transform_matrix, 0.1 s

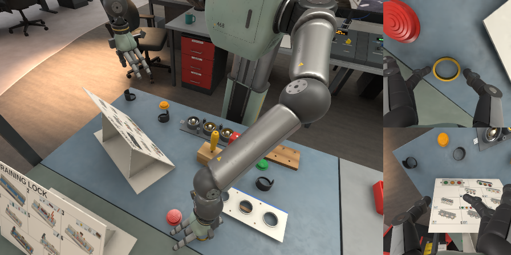R 442 -277 317, 0 0 -100, 0 100 0, 65, tips 0 -42 145, 23 102 129, 0 40 147, -23 102 129. L 626 321 18, 0 -1 -100, -89 45 0, 65, tips 0 42 145, 23 -99 132, 0 -41 147, -23 -102 129. Base. Camera 812 427 759, -50 -46 -73, -69 72 2
right matrix: -1.000 -0.004 0.004 0.442 -0.004 1.000 0.003 -0.277 -0.004 0.003 -1.000 0.317; gripper: 0.065; thumb: 0.000 -0.042 0.145; index: 0.023 0.102 0.129; middle: 0.000 0.040 0.147; ring: -0.023 0.102 0.129
left matrix: -0.455 -0.891 -0.002 0.626 -0.891 0.455 -0.008 0.321 0.008 -0.002 -1.000 0.018; gripper: 0.065; thumb: 0.000 0.042 0.145; index: 0.023 -0.099 0.132; middle: 0.000 -0.041 0.147; ring: -0.023 -0.102 0.129
base: 0.000 0.000 0.000

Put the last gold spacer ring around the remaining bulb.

right matrix: -1.000 -0.004 0.005 0.442 -0.004 1.000 0.003 -0.277 -0.005 0.003 -1.000 0.317; middle: 0.000 0.040 0.146
left matrix: -0.454 -0.891 -0.002 0.626 -0.891 0.454 -0.008 0.321 0.008 -0.002 -1.000 0.018; gripper: 0.056; thumb: 0.000 0.037 0.145; index: 0.023 -0.103 0.129; middle: 0.000 -0.036 0.147
